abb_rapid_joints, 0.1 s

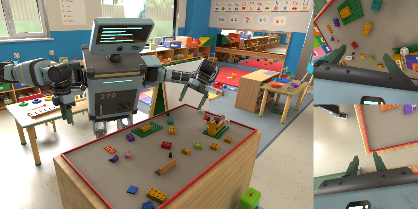R joints 151 58 -105 114 -71 94 -58, 449 -289 168, 1 0 -100, 92 39 0, 42. L joints 102 64 -46 103 107 -97 34, 491 312 179, 9 -47 -88, 15 88 -45, 110. Torso joints 367. Base. Camera 1383 -243 598, -85 35 -38, 37 93 2
T_ROB_R: MoveAbsJ [150.8,58.3,-104.8,114.0,-71.1,94.2,-58.4], vmax, fine, tool0;
T_ROB_R: g_MoveTo 42.4;
T_ROB_L: MoveAbsJ [101.6,63.8,-45.6,102.8,107.5,-97.0,33.8], vmax, fine, tool0;
T_ROB_L: g_MoveTo 110.0;
Set_torso [366.8];
Set_base [0.0,0.0,0.0];

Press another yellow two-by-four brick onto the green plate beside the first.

T_ROB_L: MoveAbsJ [108.7,59.7,-51.8,104.3,106.7,-98.1,35.1], vmax, fine, tool0;
Set_base [0.0,-0.1,0.0];
